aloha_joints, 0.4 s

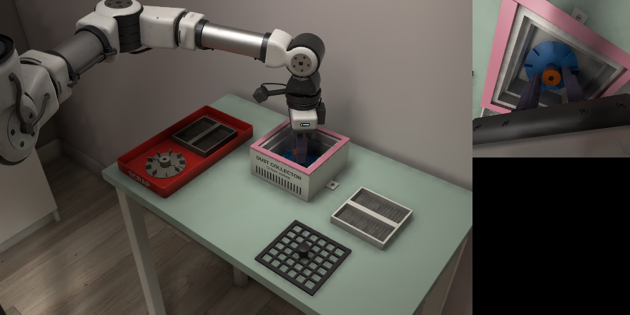R joints -37 90 97 95 90 84 162, 768 -90 51, -1 0 -100, 64 77 0, 35. Torso joints 619. Base. Camera 169 -662 674, 48 63 -61, 78 -63 -5
[-0.654, 1.577, 1.689, 1.655, 1.569, 1.461, 2.832, 0.32, 0.619, 0.000, 0.000, 0.000]

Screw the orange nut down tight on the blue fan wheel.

[-0.656, 1.565, 1.685, 1.658, 1.585, 1.465, 2.065, 0.32, 0.621, 0.000, 0.000, 0.000]
